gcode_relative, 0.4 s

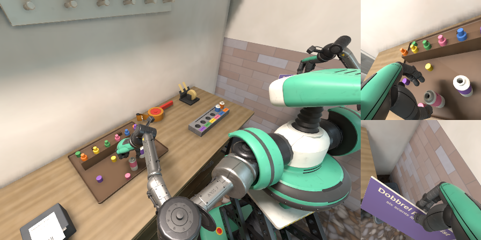R 395 -394 343, 0 0 -100, 94 -33 0, 0, tips 15 39 124, 23 52 126, 5 52 125, -10 43 56, -22 42 51. L 351 583 108, 5 -1 -100, -53 -85 -2, 51, tips 15 -14 124, 23 -80 126, 6 -79 125, -10 -40 66, -21 -39 60. Base. Camera -177 538 717, 72 -27 -63, -34 -94 2

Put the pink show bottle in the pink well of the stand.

T2 G91 G1 X-0.5 Y0.6 Z-8.0 A0.0 B0.0 C0.0 S46.0
T2 M100 (thumb) -0.1 -2.4 0.0
T2 M100 (index) -0.5 1.3 0.4
T2 M100 (middle) 0.0 1.0 0.0
